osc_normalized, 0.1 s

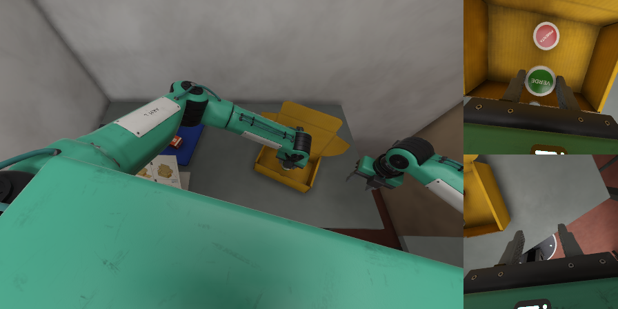R 464 -347 198, 1 1 -100, -24 -97 -1, 55. L 533 -116 94, 19 -4 -98, -21 -98 0, 49. Base. Camera 119 13 817, 47 14 -87, 27 -96 0

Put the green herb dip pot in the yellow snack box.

[0.000, 0.002, 0.000, 0.000, 0.000, 0.000, -0.01, 0.001, 0.005, -0.092, 0.000, 0.000, 0.000, 0.13, 0.000, 0.000, 0.000]
